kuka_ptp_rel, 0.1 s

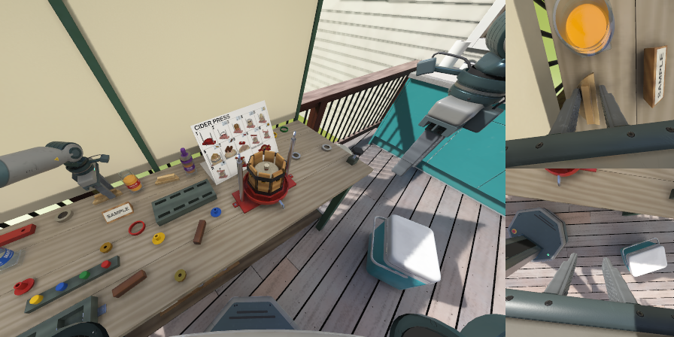R joints 121 72 -94 126 113 -104 -153, 417 -380 376, 0 0 -100, 50 -87 0, 49. L joints 81 66 -104 70 -89 64 -54, 604 642 30, 7 4 -100, -85 -52 -8, 37. Torso joints 739. Base. Head -1 46. Camera 135 -1 665, 69 -1 -72, -2 -100 0

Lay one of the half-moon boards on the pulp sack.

L: PTP_REL {A1 0.03, A2 -0.01, A3 0.02, A4 -0.06, A5 0.04, A6 0.08, A7 -0.06}
L: GRIP(0.0)
